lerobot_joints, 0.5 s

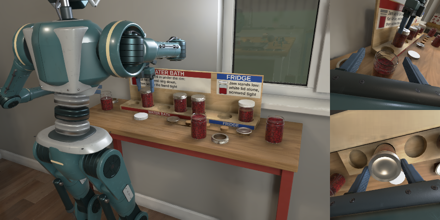R joints 82 6 -93 71 -100 82 -115, 513 19 122, 7 0 -100, 1 -100 0, 70. L joints -14 43 6 99 123 -52 93, 435 281 120, 58 -79 -17, -81 -59 -1, 88. Torso joints 475. Base. Camera -659 -739 531, 82 45 -36, 47 -88 -5
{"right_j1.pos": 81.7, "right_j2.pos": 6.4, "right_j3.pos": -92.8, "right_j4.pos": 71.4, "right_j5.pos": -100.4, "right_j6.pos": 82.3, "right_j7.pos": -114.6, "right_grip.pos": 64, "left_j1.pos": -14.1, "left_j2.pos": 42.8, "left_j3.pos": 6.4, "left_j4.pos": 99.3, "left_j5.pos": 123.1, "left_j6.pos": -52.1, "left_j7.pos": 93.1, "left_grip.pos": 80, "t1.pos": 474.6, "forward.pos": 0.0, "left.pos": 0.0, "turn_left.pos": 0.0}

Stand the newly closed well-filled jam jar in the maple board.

{"right_j1.pos": 80.6, "right_j2.pos": 4.1, "right_j3.pos": -92.0, "right_j4.pos": 64.5, "right_j5.pos": -97.6, "right_j6.pos": 83.3, "right_j7.pos": -119.6, "right_grip.pos": 55, "left_j1.pos": -14.2, "left_j2.pos": 42.8, "left_j3.pos": 6.4, "left_j4.pos": 99.3, "left_j5.pos": 123.1, "left_j6.pos": -52.1, "left_j7.pos": 93.1, "left_grip.pos": 80, "t1.pos": 474.8, "forward.pos": 0.0, "left.pos": 0.0, "turn_left.pos": 0.0}
